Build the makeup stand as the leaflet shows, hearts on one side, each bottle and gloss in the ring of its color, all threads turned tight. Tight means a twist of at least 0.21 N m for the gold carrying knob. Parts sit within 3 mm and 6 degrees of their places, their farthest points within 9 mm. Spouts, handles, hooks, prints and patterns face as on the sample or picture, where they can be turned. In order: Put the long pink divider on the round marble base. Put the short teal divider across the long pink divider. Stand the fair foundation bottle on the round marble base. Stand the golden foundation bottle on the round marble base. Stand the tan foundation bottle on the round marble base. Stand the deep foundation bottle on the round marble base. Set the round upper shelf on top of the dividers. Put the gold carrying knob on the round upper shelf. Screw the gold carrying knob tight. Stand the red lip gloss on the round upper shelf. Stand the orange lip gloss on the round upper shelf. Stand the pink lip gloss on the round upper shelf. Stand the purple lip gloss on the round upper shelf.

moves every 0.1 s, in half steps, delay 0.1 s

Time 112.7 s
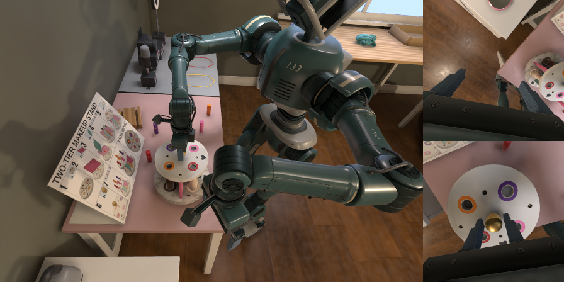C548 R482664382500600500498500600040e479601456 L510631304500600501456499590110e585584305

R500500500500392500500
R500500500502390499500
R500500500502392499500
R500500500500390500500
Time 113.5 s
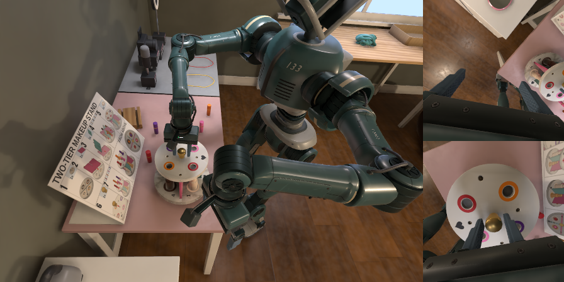C548 R482664382500600500400500495040e479601456 L510631304500600501456499590110e585584305

R500500500502390499500
R499500498502392499500
R500500500499392498500
R500500500499390498500
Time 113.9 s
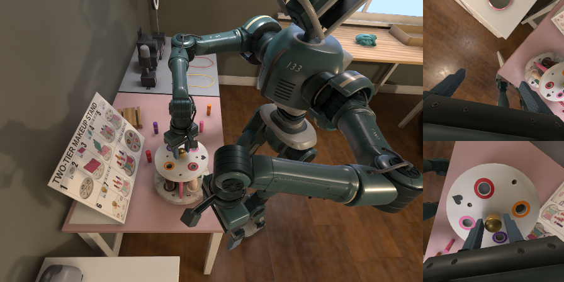C548 R482664382500600501426500432040e479601455 L510631304500600501456499590110e585584305

R500500500502392499500
R500500500502392499500
R500500500502396499500
R500500500500416500500
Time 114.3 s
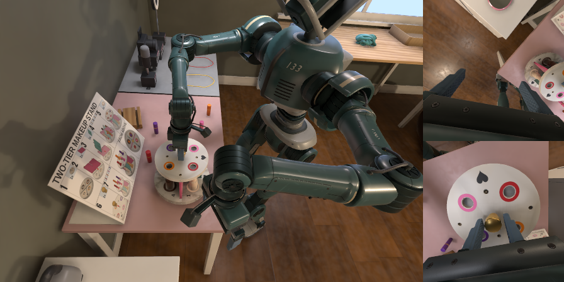C548 R482664382500600500498500400040e479601456 L510631304500600501456499590110e585584305

R500500500500440500500
R500500500500470500500
R500500500500490500500
hold
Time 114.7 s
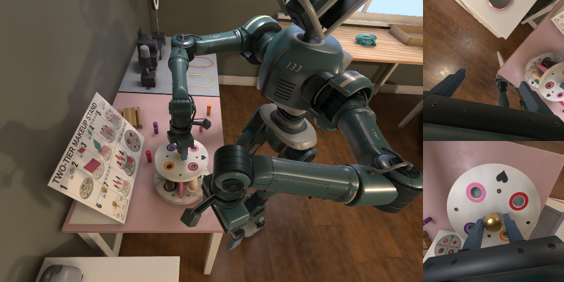C548 R482664382500600500542500409040e479601456 L510631304500600501456499590110e585584305

hold
R500500500500520500460
R500500500500544500500
R500500500500574500500
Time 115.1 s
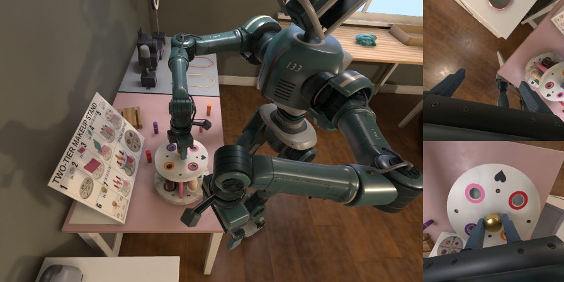C548 R482664382500600500534500406031e479601456 L510631304500600501456499590110e585584305

R500500500500596500500
R500500500498606501500
R500500500498608501500
R500500500498610501500e499492498
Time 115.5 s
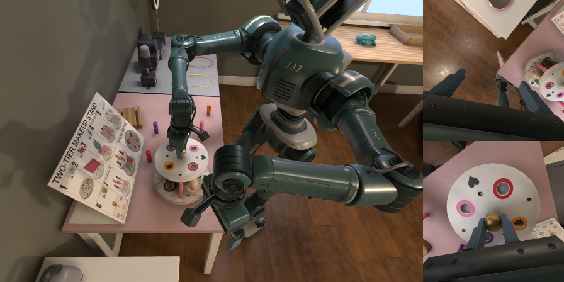C548 R482664382500600500466500406030e479601456 L510631304500600501456499590110e585584305

R500500500498610501500
R500500500498608501500
R500500500500610503500
R500500500500610503500
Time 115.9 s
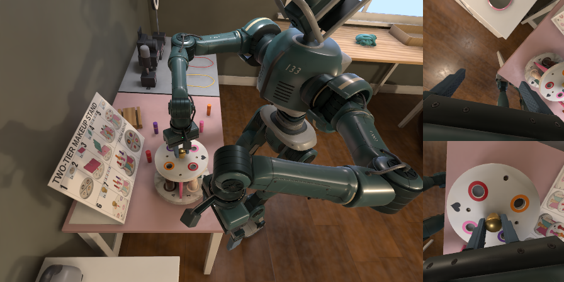C548 R482664382501600500409501460030e478601456 L510631304500600501456499590110e585586305

R499500498500608503500
R499500498498608504500
R500500500498610504500
R500500500500610503500
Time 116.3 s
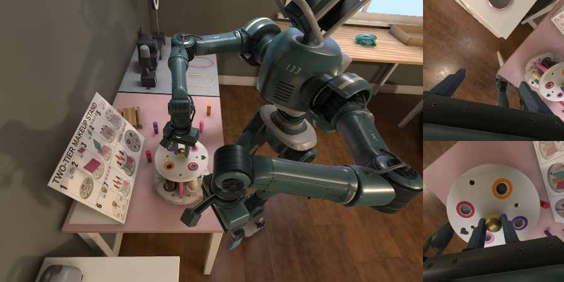C548 R482664382501600500407501537030e479601456 L510631304500600501456499590110e585586305

R500500500501608502500
R500500500501608502500
R500498500501610502500
R500498500501610502500
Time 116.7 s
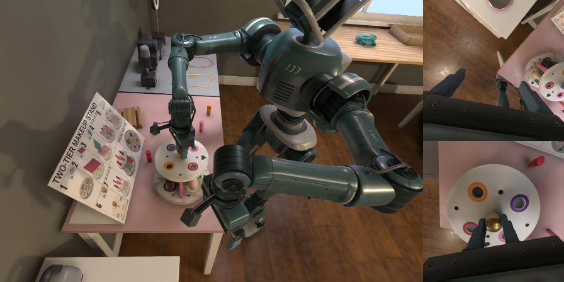C548 R482664382501600499462501592030e478601456 L510631304500600501456499590110e585586305

R500498500501610502500
R500498500501610502500
R500498500501610502500
R500498500500608500500
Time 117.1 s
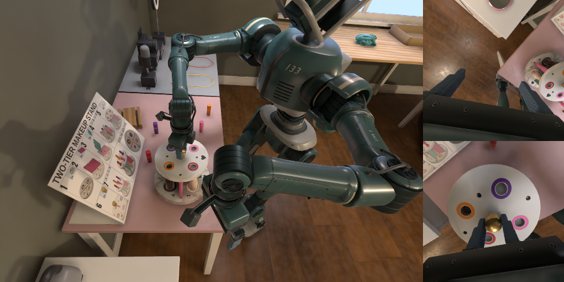C548 R482664382500600500540500592030e478601456 L510631304500600501456499590110e585586305

R500498500500604500500
R500498500500586500500
R500498500498562501500
R500498500498530501500
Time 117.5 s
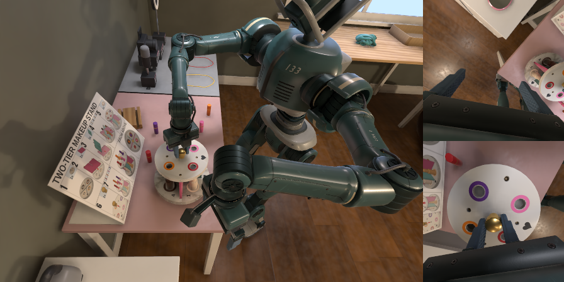C548 R482664382500600500586500551030e479600456 L510631304500600501456499590110e585586305

R500498500500510500500
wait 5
R500496500
hold
hold
R500496500500480500510
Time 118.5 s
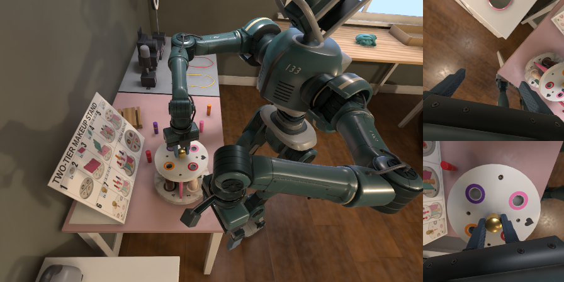C548 R482664382500600500592500538030e479600456 L510631304500600501456499590110e585586305

R500496500500456500500
R500496500500428500500
R500502500500404500500
R500502500502394499500
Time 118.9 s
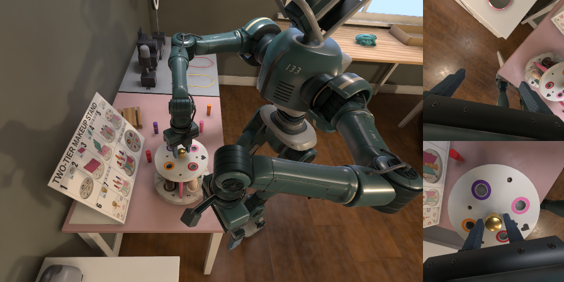C548 R482664382500600500577500564040e478600456 L510631304500600501456499590110e585586305

R500502500502390499500
R500500500500390500500
R500500500500392500500
R500500500500392500500
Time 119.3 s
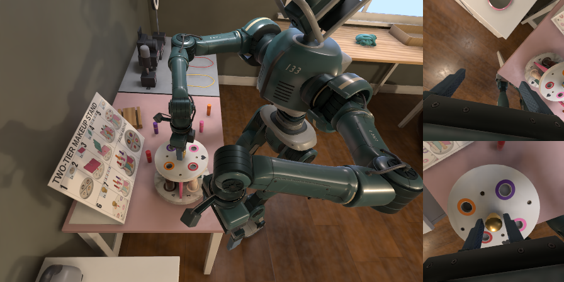C548 R482664382500600500508500600040e478601456 L510631304500600501456499590110e585586305

R500500500502390499500
R500500500502390499500
R502500499502392499500
R500500500500390500500
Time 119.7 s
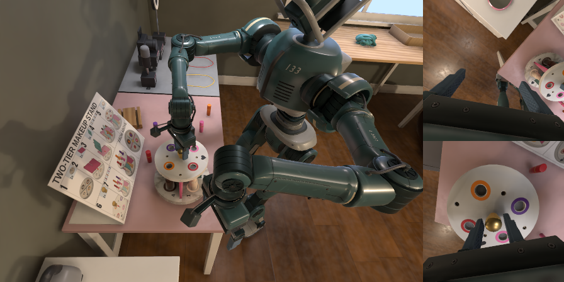C548 R482664382500600500435500576040e479601456 L510631304500600501456499590110e585586305

R500500500500392500500
R500500500502392499500
R500500500502392499500
R500500500502392499500
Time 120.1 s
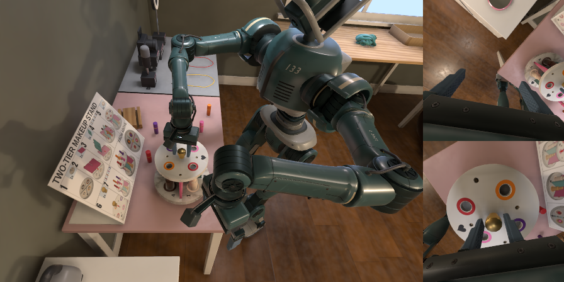C548 R482664382500600500400500506040e479601456 L510631304500600501456499590110e585586305

R500500500500392500500
R500500500500390500500
R500500500502390499500
R500500500502392499500
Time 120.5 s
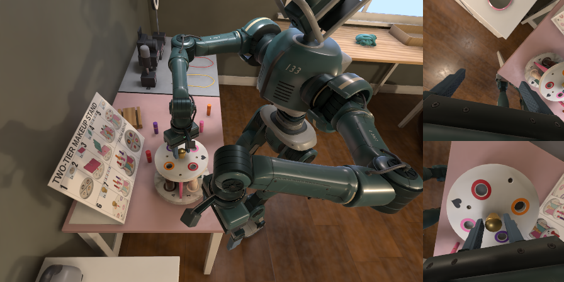C548 R482664382499600500426500432040e478602456 L510631304500600501456499590110e585586305

R500500500502392499500
R500500500502392499500
R500500500502394499500
R500500500502416499500
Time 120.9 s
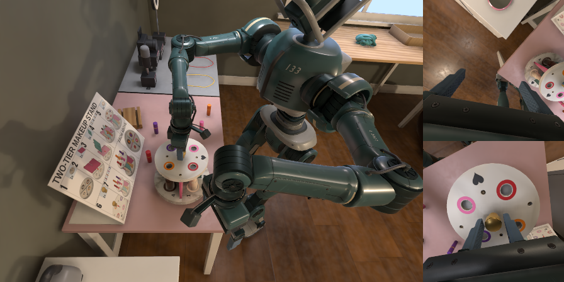C548 R482664382500600500487500401040e479602456 L510631304500600501456499590110e585586305

R500500500500440500500
R500500500500468500500
hold
hold
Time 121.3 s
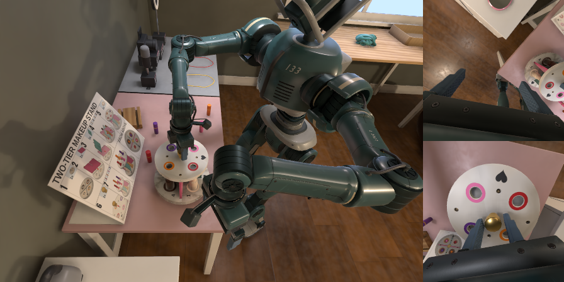C548 R482664382500600500543500410040e478602456 L510631304500600501456499590110e585586305

hold
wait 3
R500502500
hold
hold
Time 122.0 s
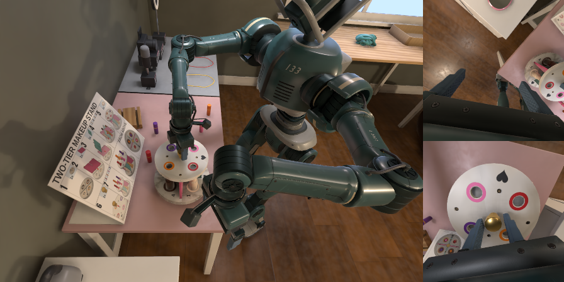C548 R482664382500600500543500410040e479602456 L510631304500600501456499590110e585586305

hold
R500500500500520500460
R500500500500544500500
R500500500500574500500
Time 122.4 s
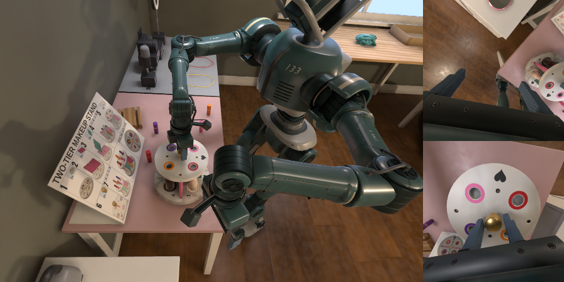C548 R482664382500600500534500406035e479602456 L510631304500600501456499590110e585586305

R500500500498596501500
R500500500498606501500
R500500500498606501500
R500500500498610501500
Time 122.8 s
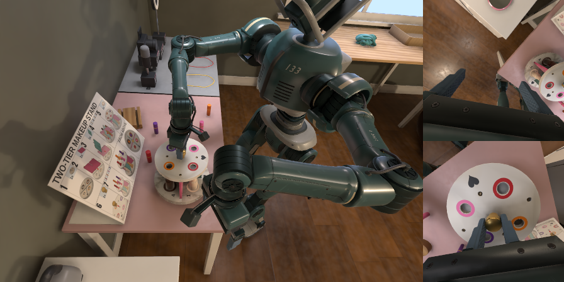C548 R482664382500600500475500403030e479602456 L510631304500600501456499590110e585586305

R500500500498610501500e499490498
R500500500498610501500
R499498498497606502500
R499498498498610504500
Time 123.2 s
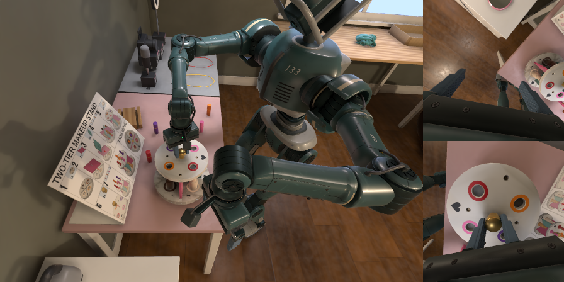C548 R482664382501600501409501459030e479601456 L510631304500600501456499590110e585586305

R499498498498610504500
R499498498498610504500
R499498498500610503500
R499498498500608503500
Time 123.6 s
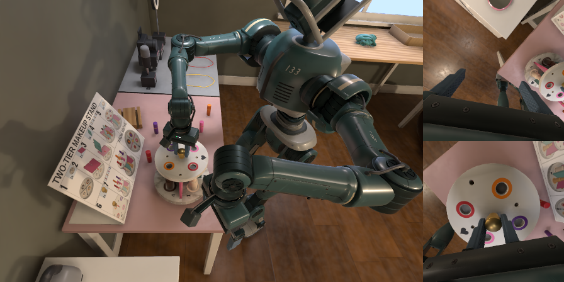C548 R482664382501600500407501537030e478601456 L510631304500600501456499590110e585586305

R499498498501610504500
R500498500501608504500
R500498500500608503500
R500498500501610502500
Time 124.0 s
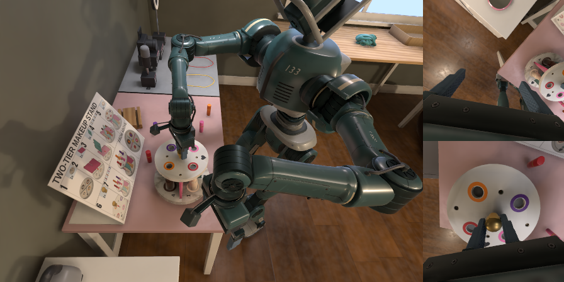C548 R482664382501600499452501588030e478601456 L510631304500600501456499590110e584586305

R500498500501608502500
R500498500501608502500
R500498500500608500500
R500498500500610500500
